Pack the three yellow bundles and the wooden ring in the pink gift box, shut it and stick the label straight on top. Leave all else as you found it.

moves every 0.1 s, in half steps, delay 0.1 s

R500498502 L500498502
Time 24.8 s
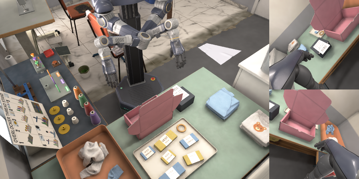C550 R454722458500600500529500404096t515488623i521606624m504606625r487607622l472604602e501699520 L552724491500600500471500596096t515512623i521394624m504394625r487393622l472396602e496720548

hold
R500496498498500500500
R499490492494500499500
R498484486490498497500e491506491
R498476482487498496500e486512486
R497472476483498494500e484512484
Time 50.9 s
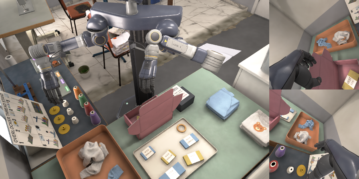C550 R387696412500600500533500406096t515488623i521606624m504606625r487607622l472604602e362687499 L505684403510598484546510588043t515482625i521424626m504424626r487424622l473421609e582665421

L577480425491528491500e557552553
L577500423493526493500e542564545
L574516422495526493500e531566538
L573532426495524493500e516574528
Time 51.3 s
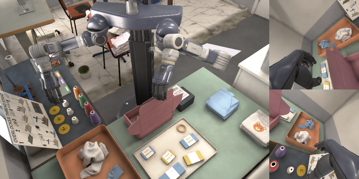C550 R387696412500600500533500406096t515488623i521606624m504606625r487607622l472604602e362687499 L521680386511597477564511576043t515482625i521424626m504424626r487424622l473421609e595674432

L572544430495522493500e507576523
L568554433497522492500
L562562437499520494500
L557570442499520494500
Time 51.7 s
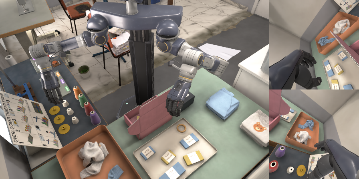C550 R387696412500600500533500406096t515488623i521606624m504606625r487607622l472604602e362687499 L536691370511596473576509564043t515482625i521424626m504424626r487424622l473421609e597689438

L551578445499520494500
L548584449501518496500e491538507
L544588454501518496500e491534505
L541590458503518496500e486532500
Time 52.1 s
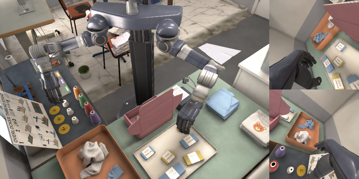C550 R387696412500600500533500406096t515488623i521606624m504606625r487607622l472604602e362687499 L547709358510596473585506553043t515482625i521424626m504424626r487424622l473421609e596700441

L536594463504520497500e481530494
L532596466504520497500e479526491
L530600468504518497500e478522485
L524600471506518497500e475518479
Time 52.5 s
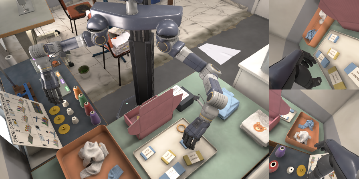C550 R387696412500600500533500406096t515488623i521606624m504606625r487607622l472604602e362687499 L554730349509596475591502540043t515482625i521424626m504424626r487424622l473421609e592706440

L521592477506516499500e475514477
L514572484504512499500e477508481
L509548491502508500500
L504522497
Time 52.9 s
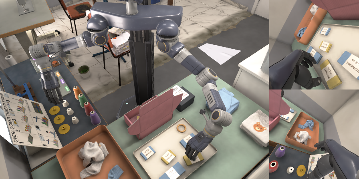C550 R387696412500600500533500406096t515488623i521606624m504606625r487607622l472604602e362687499 L558748344506597478595500531043t515482625i521424626m504424626r487424622l473421609e587709436

hold
hold
hold
R500500502
hold
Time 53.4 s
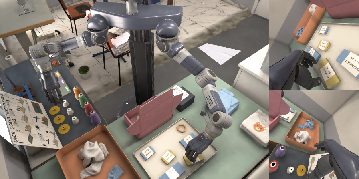C550 R387696412500600500533500406096t515488623i521606624m504606625r487607622l472604602e362687499 L558750344506597478595500530043t515482625i521424626m504424626r487424622l473421609e586710435

L500496502
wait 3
Lt500501500i500498500
Lt500511501i500487499m500493500r500498500
Lt498529498i500467494m500479498r500486499l499493499
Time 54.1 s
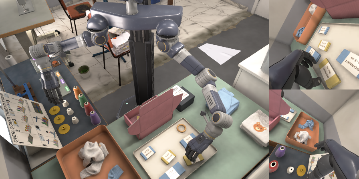C550 R387696412500600500533500406096t515488623i521606624m504606625r487607622l472604602e362687499 L558750344506597478595500530045t515483625i521422625m504424626r487424622l473421609e586709435

Lt499542489i500458487m500462491r500471496l498478494
Lt501538484i500464484m500457484r500456486l497463483
Lt500526484i500478487m500471487r500466487l497466479
Lt500512490m500485492r500480490l499478482
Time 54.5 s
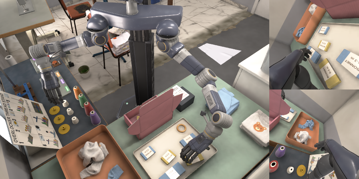C550 R387696412500600500533500406096t515488623i521606624m504606625r487607622l472604602e362687499 L558750344506597478595500530096t515529613i521376611m504380614r487385614l470390598e586709435

Lm500493496r500490493l500490490
Lr500494496
L500500502t501495504i500507506m501507506r500506506l502506507
L500508502t500488509i500512510m501512510r500511509l502511511
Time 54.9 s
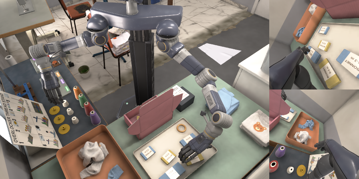C550 R387696412500600500533500406096t515488623i521606624m504606625r487607622l472604602e362687499 L558750344506597478595500530096t515536607i521370607m503370609r487370605l470376585e586709435

L503516504t500488509i500513510m500513510r500512509l502511511
L503524506t500491507i500513509m500512508r500511508l501509508
L503528508t500495503i500506504m500506503r500504503l500505504
L501530508t500497502i500505503m500504503r500505503l500503502
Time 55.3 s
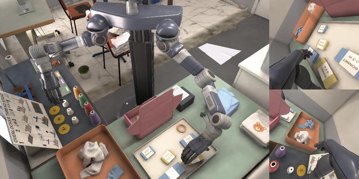C550 R387696412500600500533500406096t515488623i521606624m504606625r487607622l472604602e362687499 L559754345506597478595500530096t515523617i521386620m504386621r487385617l472389598e586711436

L501526506t500497502i500502501m500502501
L501524504500498500500t500499501i500503501r500502501
L500522502t500500499i500504501m500502500
L500520502t500501499i500499500m500499500
